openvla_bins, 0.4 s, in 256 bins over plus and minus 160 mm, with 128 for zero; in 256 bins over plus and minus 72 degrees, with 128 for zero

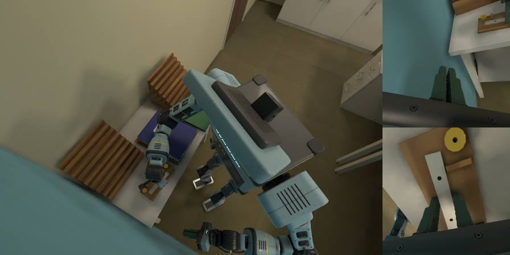R -188 316 1077, -6 48 87, -77 -58 27, 24. L -24 493 879, -92 7 39, 35 -35 87, 4. Base. Camera 1126, 6 -48 -87

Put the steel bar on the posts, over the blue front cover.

128 126 125 128 127 127 0 128 128 128 128 128 128 16 128 128 128
